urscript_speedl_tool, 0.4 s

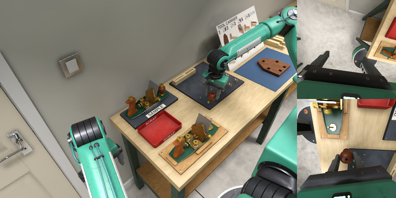R 253 750 794, 0 100 0, -80 0 60, 43. L -189 634 337, 0 100 0, 72 0 70, 110. Base. Camera 894, -6 69 73, 100 9 0

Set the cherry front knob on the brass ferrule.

speedl(in_tool([0.184, -0.087, -0.013, 0.00, -0.01, -0.05]), a=5) # right
rq_move(177) # right
speedl(in_tool([0.000, -0.001, 0.000, 0.00, 0.00, 0.00]), a=5) # left
rq_move(0) # left
set_base([0.000, 0.000, 0.000])
